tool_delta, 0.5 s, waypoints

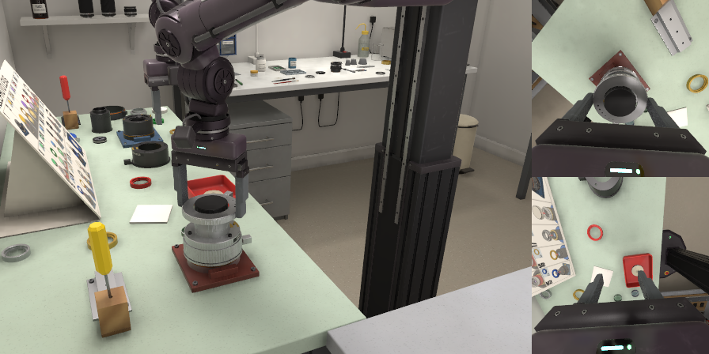R -191 289 980, -1 100 0, 92 1 40, 62. L -87 354 698, 0 100 0, -93 0 35, 96. Base. Camera 471, 0 40 92, 100 -1 0

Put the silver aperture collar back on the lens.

R500500500500500499500 L500501517499500500484 B500500500
